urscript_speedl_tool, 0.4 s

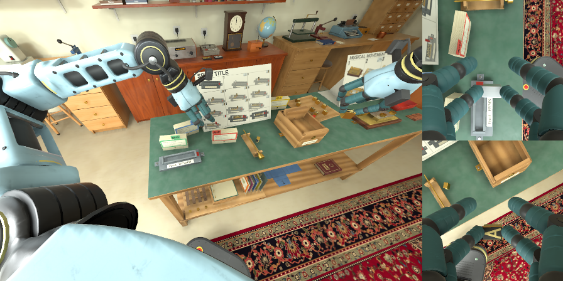R 396 234 337, 11 88 46, 97 0 -23, 32, tips 19 -24 131, 19 24 131, -19 18 131, -19 -17 131. L -21 298 359, 46 88 12, 26 0 -97, 32, tips 19 24 131, 19 -24 131, -19 -19 131, -19 16 130. Base. Head 24 49. Camera 567, 0 76 65, 100 0 0

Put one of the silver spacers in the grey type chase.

speedl(in_tool([0.000, -0.001, 0.000, 0.00, 0.00, 0.00]), a=5) # right
rq_move(181) # right
set_thumb([0.000, 0.000, 0.000]) # right
set_index([0.000, 0.000, 0.000]) # right
set_middle([0.000, 0.000, 0.000]) # right
set_ring([0.000, 0.000, 0.000]) # right
speedl(in_tool([-0.268, -0.051, 0.070, -0.01, 0.00, 0.02]), a=5) # left
rq_move(181) # left
set_thumb([0.000, 0.000, 0.000]) # left
set_index([0.000, 0.000, 0.000]) # left
set_middle([0.000, 0.000, 0.000]) # left
set_ring([0.000, 0.000, 0.000]) # left
set_base([0.000, 0.000, 0.000])
set_head([0.00, 0.00])
